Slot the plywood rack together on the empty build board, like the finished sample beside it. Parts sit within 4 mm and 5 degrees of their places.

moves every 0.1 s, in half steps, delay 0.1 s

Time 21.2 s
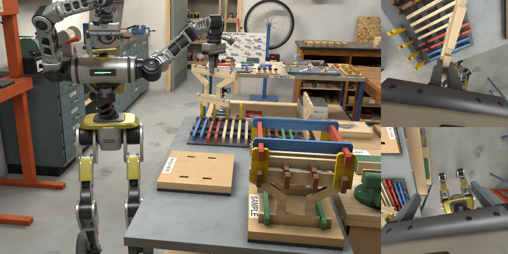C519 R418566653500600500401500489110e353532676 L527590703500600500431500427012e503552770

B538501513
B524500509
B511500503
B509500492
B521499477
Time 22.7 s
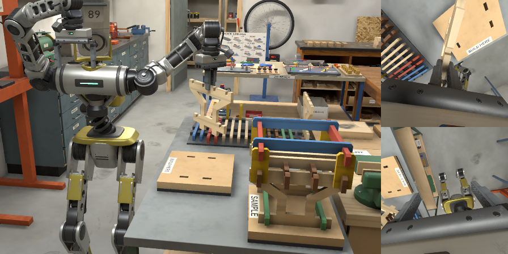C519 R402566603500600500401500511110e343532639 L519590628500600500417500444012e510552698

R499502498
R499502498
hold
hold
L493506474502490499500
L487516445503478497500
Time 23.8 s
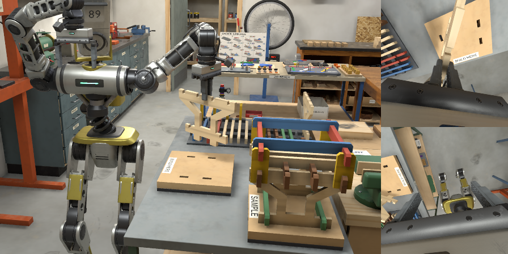C519 R402566603500600500401500511110e343532640 L514597608502600504436504423012e511546678

L476524405505464496500e492498396
L479526405505464496500e482502397
L479526405503464497500e478508398
L477524406503464497500e479520399
L478524410503466497500e480530404
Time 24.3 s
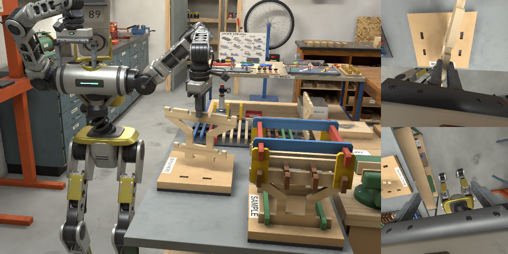C519 R402566603500600500401500511110e343532640 L507605580502599510469510405012e506546644

L485530434503474497500e485532428
L492530460500484497500e490524458
L496518483e494510481
hold
L500498500500500500500
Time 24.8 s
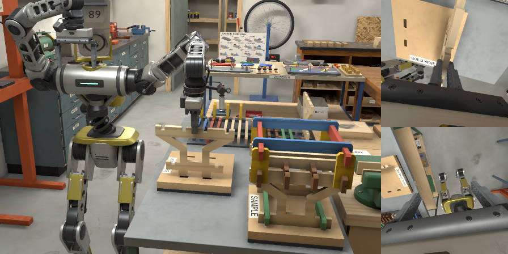C519 R402566603500600500401500511110e343532640 L503612567502599512486512402012e503551633

L500498500
L500496500
L500482500
L500472500
L500486500
L500506500
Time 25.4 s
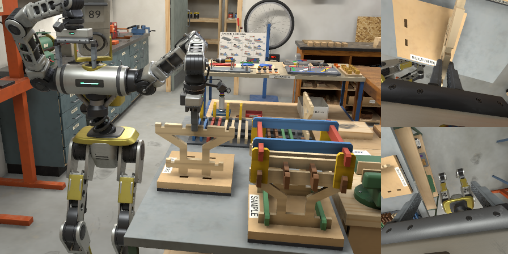C519 R402566603500600500401500511110e343532640 L503608567502599512486512402012e502550633

L503510500
hold
L500500500
hold
hold
L498504501
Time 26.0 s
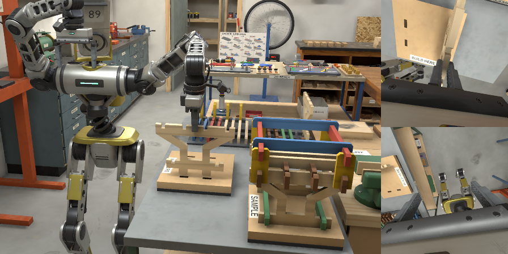C519 R402566603500600500401500511110e343532640 L504610567502599512486512402012e503550633

L497508500
L499510498
L500510500
L503508500
L506504500
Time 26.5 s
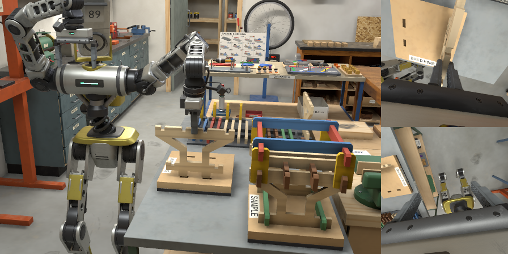C519 R402566603500600500401500511110e343532640 L503612567502599512486512402012e503551633

L505502496500500497500
L503504492
L499502490
L498500491
L498500494496500501500
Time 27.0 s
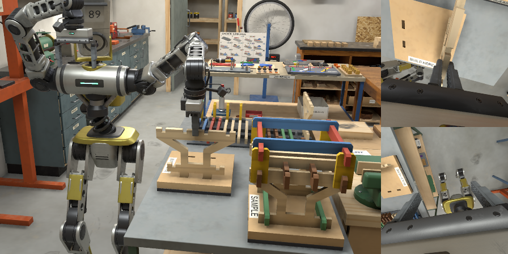C519 R402566603500600500401500511110e343532640 L504613566503599513486513402012e502552630

L499500498
L500500503493500501500
L500500503
L500500503494500502500
L501500504494500502500
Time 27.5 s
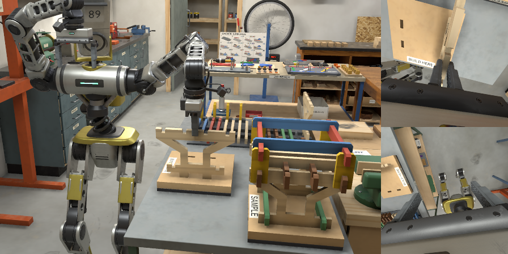C519 R402566603500600500401500511110e343532640 L504613566503599510486511402012e503551632

L500500506493500501500
L500500506493500501500
L500500503
L500500503496500501500
L501500504494500502500
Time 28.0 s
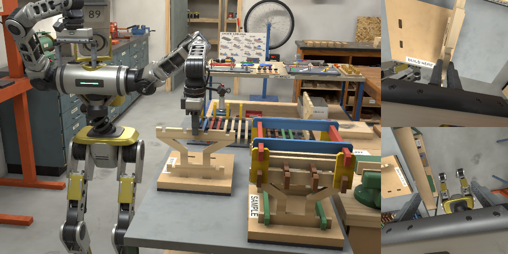C519 R402566603500600500401500511110e343532640 L504613568502600507486507401012e505551636

L501502507494500502500
L500502506494500502500
L500502506496500501500
L500502506496500501500
L501504507496500501500
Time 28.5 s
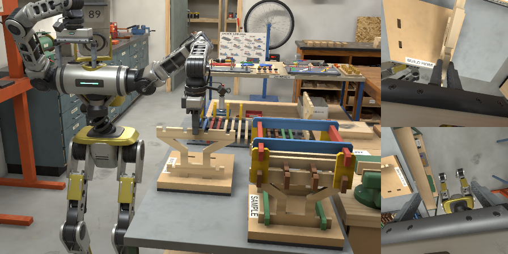C519 R402566603500600500401500511110e343532640 L504613570501600502486503401012e509552641

L501504507496500501500
L500508506
L501510504
L501512504
L500512503
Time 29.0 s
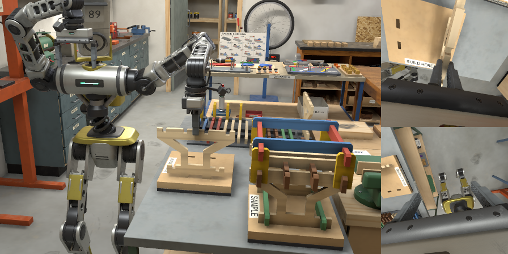C519 R402566603500600500401500511110e343532640 L505615571501600500486500401012e511553643

L498512501
L500514500
L500514500
hold
hold
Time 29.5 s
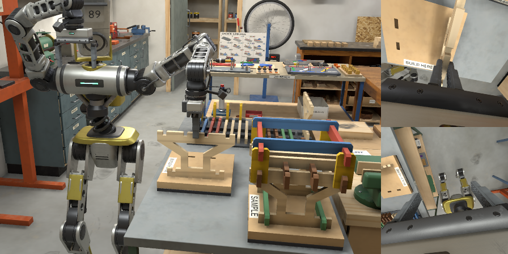C519 R402566603500600500401500511110e343532640 L505618572501600500486500401012e511553643

L500500500
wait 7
L500498500500500500513
L500500500
hold
hold
hold
L500484500
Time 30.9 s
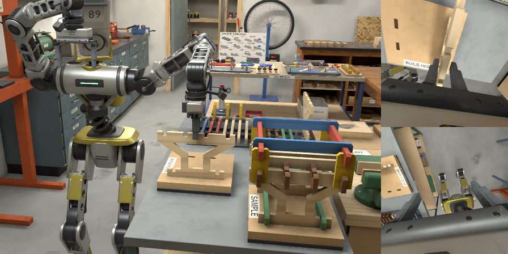C519 R402566603500600500401500511110e343532640 L505618572501600500486500401025e511553643

L500460503
L498446501
L500446500
L500462500
L500484500
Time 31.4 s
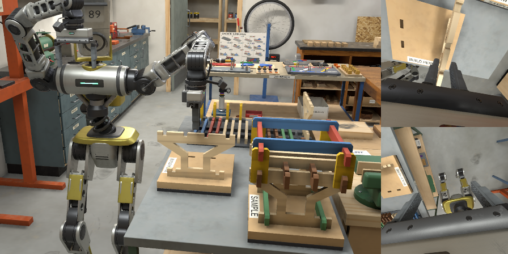C519 R402566603500600500401500511110e343532640 L505608572501600500486500401025e509550644

hold
hold
B499500500
B493500503
B482500509
B469500515
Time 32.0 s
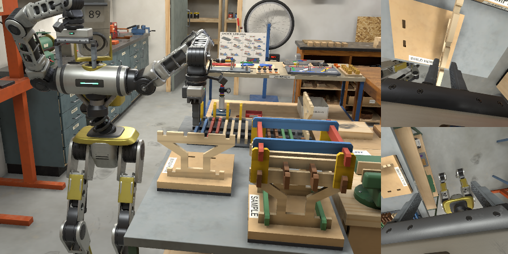C519 R402566604500600500401500511110e343532641 L505606573501600500486500401025e509550645

B457499519
B448499523
L501498504 B442499526
R501500502 B439498528
B437498529
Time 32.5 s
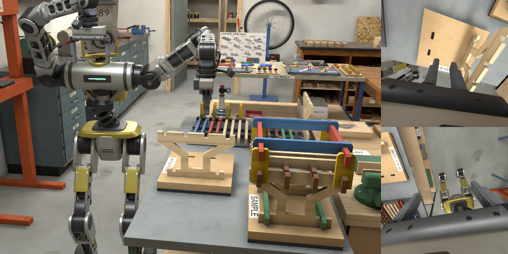C519 R410566628500600500400500503110e349532660 L515606605501600500494500400025e514550678

B438498529
B441499527
B447499524
B455499520
B465499516
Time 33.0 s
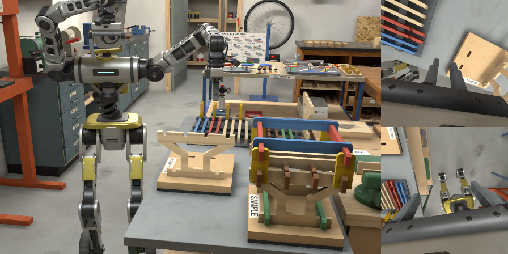C519 R419566663500600500400500493110e354532688 L526606651501600500504500400025e516550723

L498502494 B477500511
L499502496 B489500505
B497500499
B497500493
B492500488
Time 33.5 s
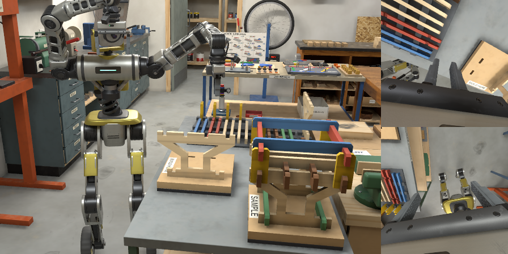C519 R420566675500600500401500489110e355532698 L527606666501600500507500400025e516550738

B487500482
R498498504 B482500476
R497500500 L499500498 B478501469
B475501464
B471501459
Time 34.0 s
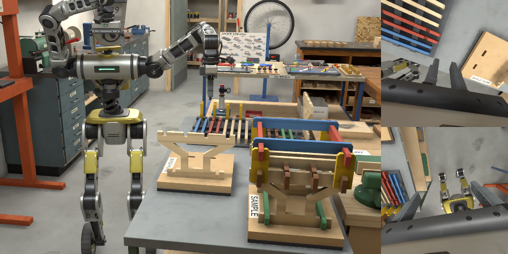C519 R413566681500600500400500497110e350532709 L519606664501600500500500400025e513550736

L499500498 B468501454
B464502449
B461502444
B458502440
B456503436
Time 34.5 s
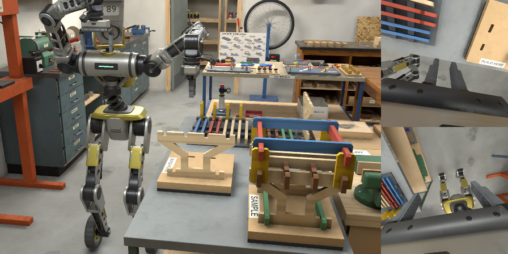C519 R398566698500600500401500515110e341532737 L499606662501600500481500402025e507550734

B453503432
L500500500 B451503428
B449503425
R498500501 B447504423
B445504421
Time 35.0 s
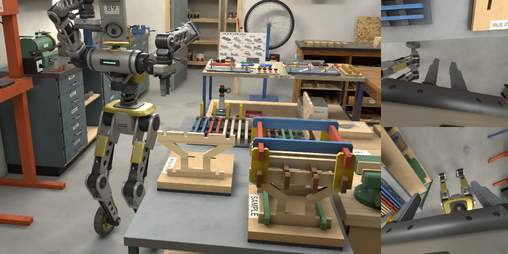C519 R383566727500600500409500541110e338532779 L471606665501600500456500410025e497550732

B444504419
B443505417
B442505416
B441504416
L500500500 B441504416
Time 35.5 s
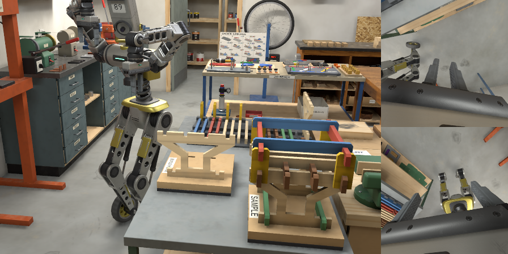C519 R376566769500600500428500569110e354532838 L438606681501600500428501430025e484550736

B442505415
B442505416
B443504417
B444504419
B445504421
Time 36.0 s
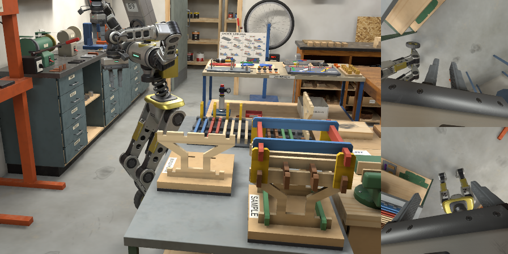C519 R382566808500600500454500589110e383532880 L413606705501600499410500456025e474550742

B447504423
L502500499 B449504425
B451503429
B453503432
L502500499 B456503436
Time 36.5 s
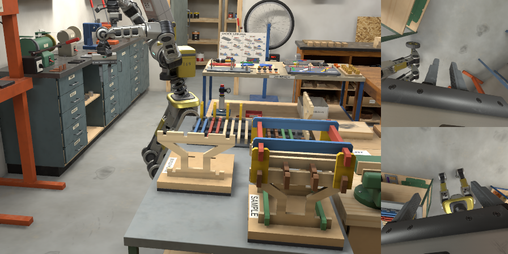C519 R396566836500600500478500598110e412532904 L400606729501600499402500481025e469550748

B459502440
B462502445
B464502449
B468501454
R500500497 B472501459
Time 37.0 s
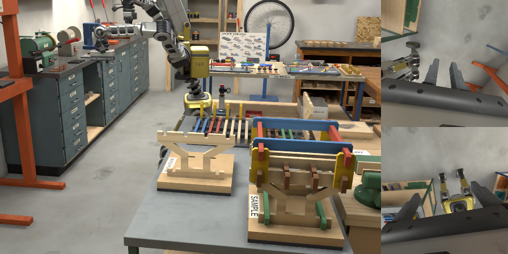C519 R416566859500600500502500600110e449532922 L393606754500600499400500505025e465550756

B476501464
R499500498 L500502497 B479500470
B483500476
B487500482
B491500487
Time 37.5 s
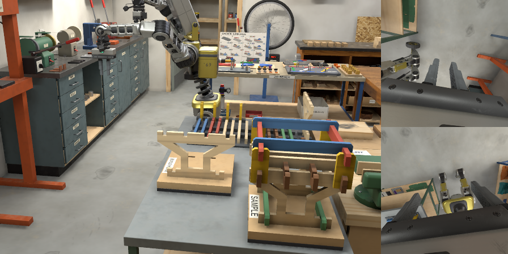C519 R426566868500600500513500599110e464532926 L393606765500600499401500516025e464550759

R499500498 L499500498 B496500493
R499500498 B496500503
B487500520
L503500497 B473499538
L509498495501498502500 B463499550
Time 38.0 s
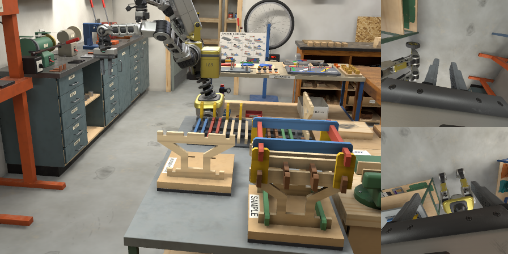C519 R430566867500600500513500599110e468532925 L396606765501600499401501516025e469550759

B460498554
R500500500 B465498548
B476499533
B490500514
R494502502 L494502502
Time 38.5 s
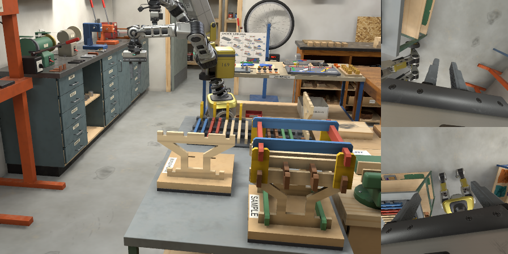C519 R452566850499600500495500600110e478532914 L437606744499600499400499498025e508550751

hold
hold
hold
L500500500
hold
